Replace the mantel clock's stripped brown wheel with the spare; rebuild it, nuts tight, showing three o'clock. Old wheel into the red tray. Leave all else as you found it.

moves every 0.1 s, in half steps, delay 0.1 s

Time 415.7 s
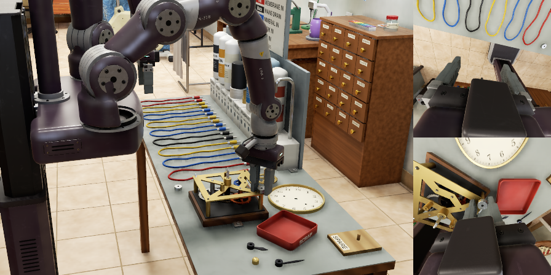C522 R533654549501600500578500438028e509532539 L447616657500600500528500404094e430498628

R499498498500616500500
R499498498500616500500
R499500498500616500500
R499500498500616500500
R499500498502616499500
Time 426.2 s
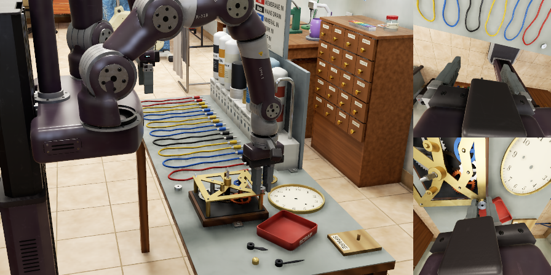C522 R533653549500600500587500549020e508532539 L447616657500600500528500404094e430498627

R497498499500384500500
R497498499500384500500
R497498499500408500500
R497498499500454500500
hold
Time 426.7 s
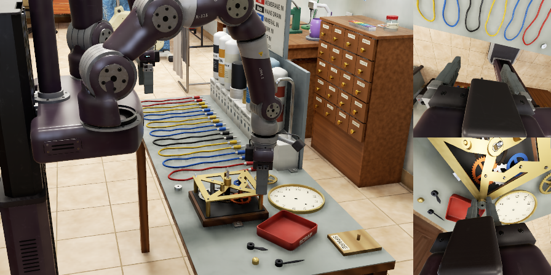C522 R533653549500600500506500600020e507532539 L447616657500600500528500404094e430498627

hold
R497498499500500500514
R497498499500500500508
hold
hold
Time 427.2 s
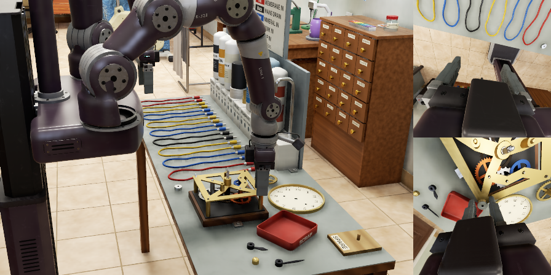C522 R533653549500600500500500600028e507532539 L447616657500600500528500404094e430498627

R501498497500508500500
R501498497500544500500
R499498498500584500500
R497498499500604500500
R497498499500608500500
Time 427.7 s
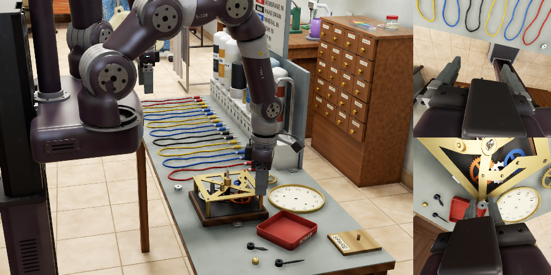C522 R533653549500600500521500598028e507532539 L447616657500600500528500404094e430498627

R499498498500608500500
R499500498500608500500
R499500498500608500500
R499498498500608500500
R499498498500608500500
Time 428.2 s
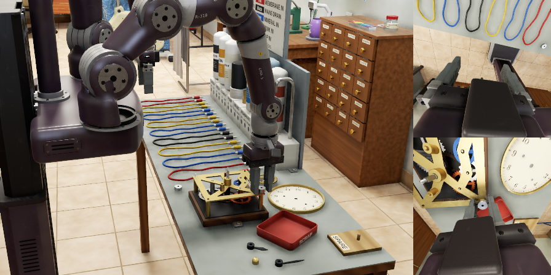C522 R533653549500600500596500527028e507532538 L447616657500600500528500404094e430498627

R499498498500606500500
R499498498500606500500
R499498498500608500500
R497500499500608500500
R497500499500608500500
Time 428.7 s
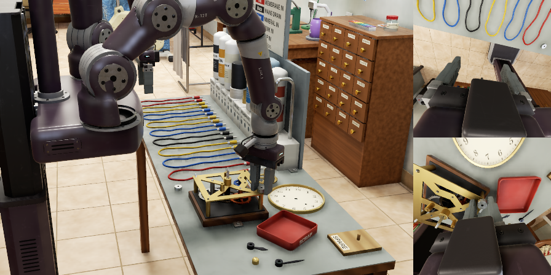C522 R533653549500600500576500435028e507532538 L447616657500600500528500404094e430498627

R497498499500608500500
R499498498500600500472
R499498498500564500500
hold
R499498498500504500500
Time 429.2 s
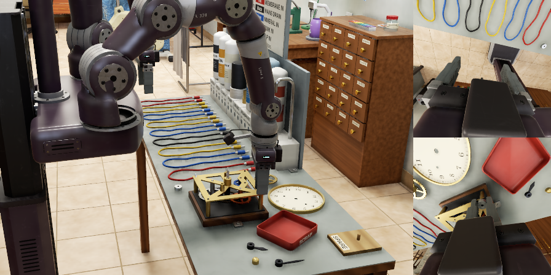C522 R533653549500600500501500400021e507532539 L447616657500600500528500404094e430498627

R499498498500492500500
R499498498500456500500
R499498498500416500500
R499498498500396500500
R499498498500392500500
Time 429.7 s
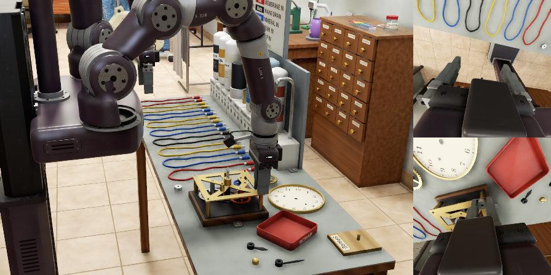C522 R533653549500600500529500404020e507532538 L447616657500600500528500404094e430498627

R499496498500392500500
R499496498500392500500
R497496499500392500500
R497496499500394500500
R497496499500394500500
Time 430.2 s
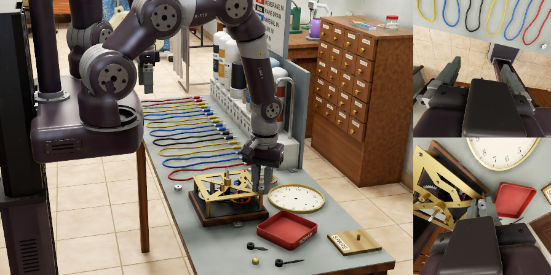C522 R533653549500600500596500471020e507532538 L447616657500600500528500404094e430498627

R497496499500392500500
R497494499500392500500
R497494499500392500500
R497494499500392500500
R497494499500392500500
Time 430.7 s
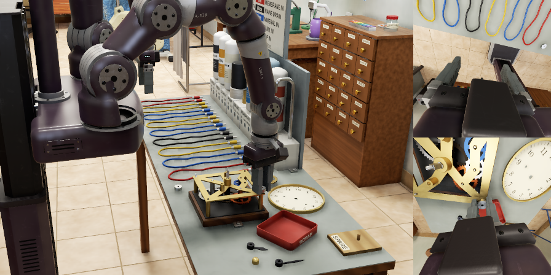C522 R533653549500600500577500563020e507532538 L447616657500600500528500404094e430498627

R499496498500392500500
R499498498500400500500
R499498498500436500500
hold
hold
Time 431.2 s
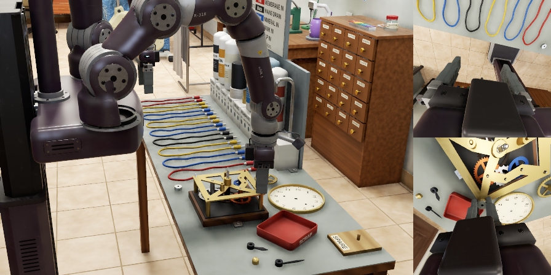C522 R533652549500600500503500600020e507532538 L447616657500600500528500404094e430498627

hold
R502480496500502500500
R509464487500508500500
R524472463500528500500
R539494439501552502500
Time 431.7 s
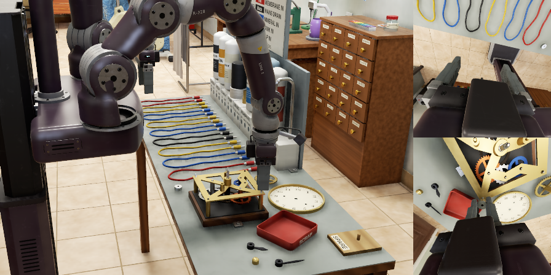C522 R534649548501600500503500600020e506529537 L447616657500600500528500404094e430498627

R555516422500568500500
R562530415499578498500
R562536412499584498500
R561538411499588498500
R561538411499588498500
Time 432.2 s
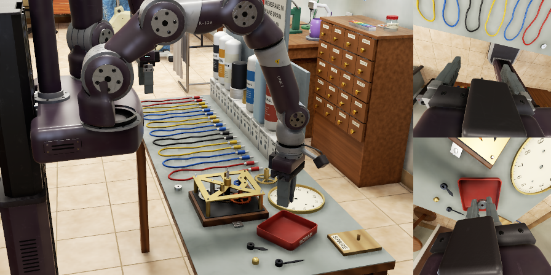C522 R548653529499600501560500580020e514536523 L447616657500600500528500404094e430498627

R561538413497584499500
R556542424497576499500
R544546439499564498500
R524548463498542497500
R507544486498522497500
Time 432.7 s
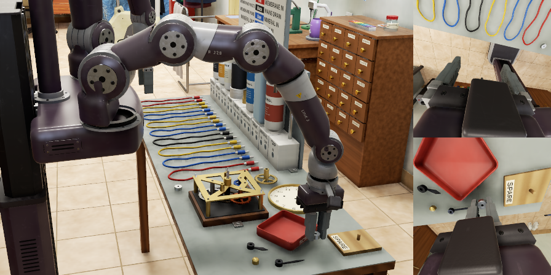C522 R562664509499600501598501522020e520552510 L447616656500600500528500404094e430498627

R499534498
R498520501
R498508501
hold
R498506501
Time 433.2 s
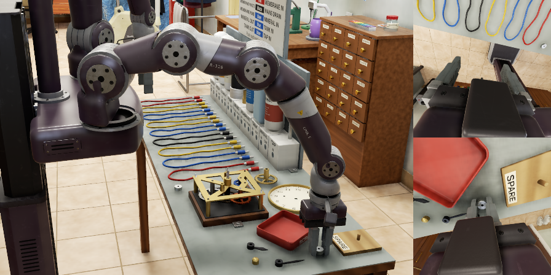C522 R563671507500600500599500512020e521559509 L447616657500600500528500404094e430498627

hold
R498504501
R498502501
R498500501500500500515
R498498501500500500512
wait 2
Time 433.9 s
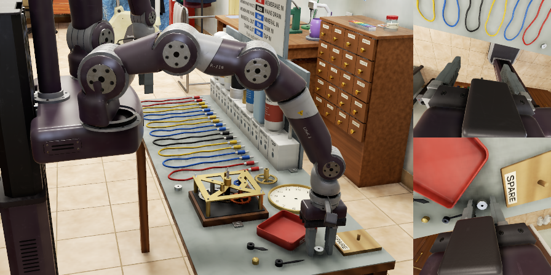C522 R564672507500600500599500512033e521559509 L447616656500600500528500404094e430498627

R497494499
R497474499
R495454503500502500500
R481448519500514500500
R462454537501528502500
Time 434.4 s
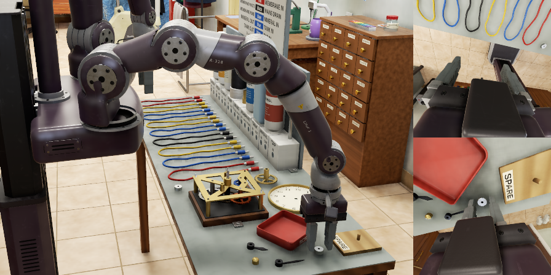C522 R563667507500600500599500511032e521554509 L447616656500600500528500404094e430498627

R443456556501540502500
R428456570501548502500
R423456576500554500500
R421456577501558502500
R421456577501560502500
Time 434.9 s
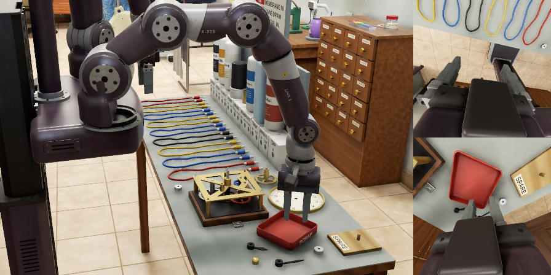C522 R549655522501600500597499475032e514537519 L447616657500600500528500404094e430498627

R423456576501562502500
R423456576501562502500
R423456576501562502500
R423458576501560502500
R421462577502558503500
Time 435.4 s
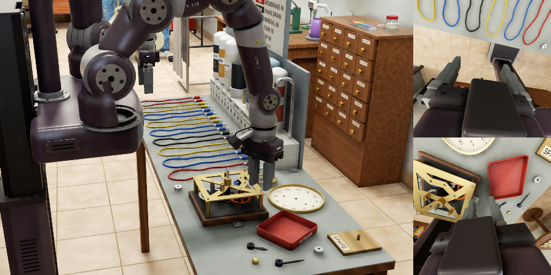C522 R529644542502600500569499428032e502523533 L447616657500600500528500404094e430498627

R426474574502554503500
R433492567501548502500
R453522545501538502500
R475548523501526502500
R490560506
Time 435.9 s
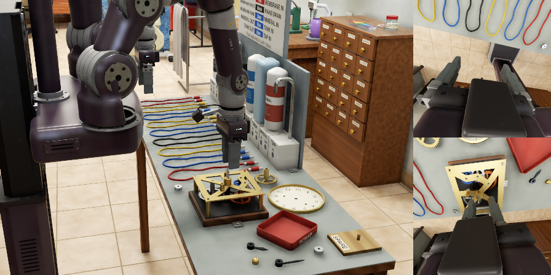C522 R512640559501600499531499405032e492518546 L447616657500600500528500404094e430498627

R497556499503504501500
R499542498
R499526498502500499468
hold
hold
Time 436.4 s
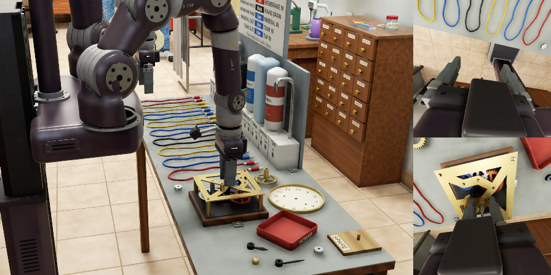C522 R511653560500600500525500403027e496528550 L447616657500600500528500404094e430498627

R499500498500500500500
hold
hold
R499476498
R499450498
R500426500
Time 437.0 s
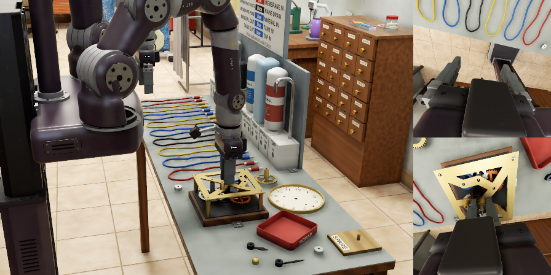C522 R511650560500600500525500403020e496528549 L447616657500600500528500404094e430498627

R504422500500502500500
R524436504500510500500
R551458510500520500500
R583478518500536500500
R602492522500552500500
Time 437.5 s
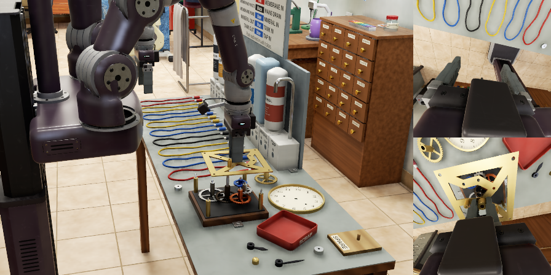C522 R518636562499600500515500401020e492516545 L447616657500600500528500404094e430498627

R609502525501564497500
R611508524501570497500
R607522522501572497500
R600538522501572497500
R591558520500570496500
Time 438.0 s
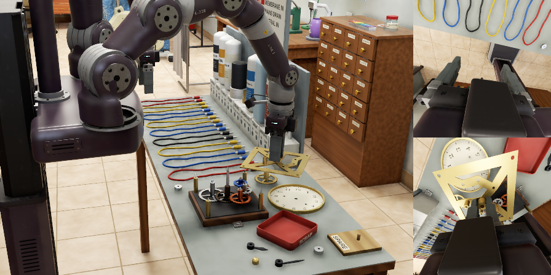C522 R547640568498600499456499410020e504529546 L447616657500600500528500404094e430498627

R578570518501566494500
R550582511502554496500
R524588504501542497500
R507576500501522497500
R500556500
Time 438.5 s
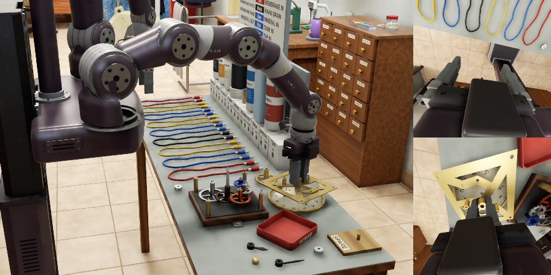C522 R561661571499600499418499443020e514556548 L447616657500600500528500404094e430498627

R497534499
R497520499
R499506498
hold
hold
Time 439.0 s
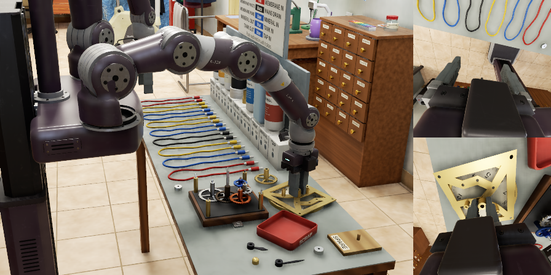C522 R561667572500600500418500443020e514565548 L447616657500600500528500404094e430498627

R499500498
R499500498500500500514
R499500498500500500511
R496496498
R496476498
R494458499500500500491
